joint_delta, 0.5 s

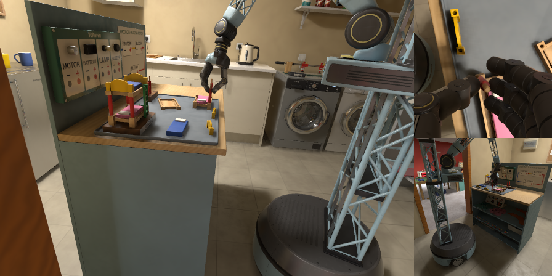R joints 17 40 21 118 21 26 -31, 634 99 929, 1 37 -93, 98 17 8, 9, tips 0 -16 175, 30 13 177, 0 17 178, -30 13 177. Torso joints 578. Base. Camera 184 1088 1139, 38 -83 -40, -89 -44 8

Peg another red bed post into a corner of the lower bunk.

R500501500500500498500502t500499500i500500500m500501500r500500500
